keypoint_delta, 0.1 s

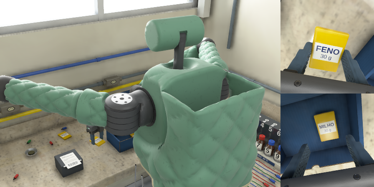R -14 1003 1609, -1 100 0, 83 0 56, 67. L -240 1023 1445, -1 100 1, 64 0 77, 54. Base. Camera 1121, 0 45 89, 100 -1 0

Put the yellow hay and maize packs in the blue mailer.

R500443501501501500501501500 L544492534503501491500501506 B500500500
